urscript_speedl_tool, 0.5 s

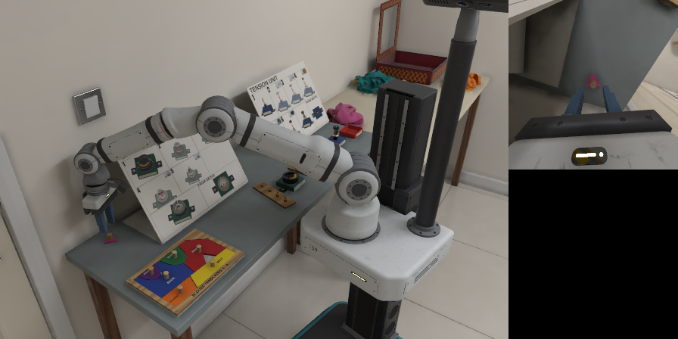R -462 781 1009, 0 100 -1, -19 -1 -98, 36. Base. Camera 844, -2 51 86, 100 3 0

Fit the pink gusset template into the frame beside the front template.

speedl(in_tool([-0.003, -0.002, 0.020, 0.00, 0.00, 0.00]), a=5)
rq_move(172)
set_base([0.000, 0.000, 0.000])
